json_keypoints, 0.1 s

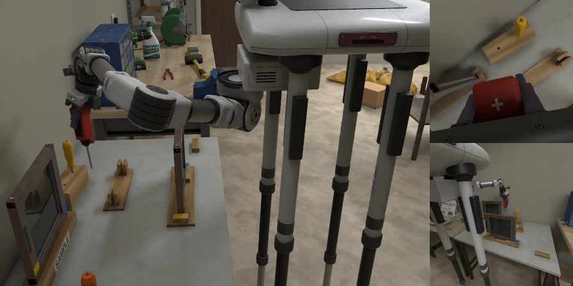R 732 -83 319, 33 -14 -93, -42 -91 -1, 42. Base. Camera 364 1150 852, -4 -89 -45, -100 5 -1
{"arm": {"points": [692.4, -65.8, 430.9, 745.1, -54.6, 319.3, 719.3, -110.7, 318.6]}, "base": [0.0, 0.0, 0.000]}

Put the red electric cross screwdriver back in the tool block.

{"arm": {"points": [732.5, -84.3, 407.5, 785.3, -70.8, 297.5, 771.3, -120.7, 296.9]}, "base": [0.0, -0.1, 0.000]}
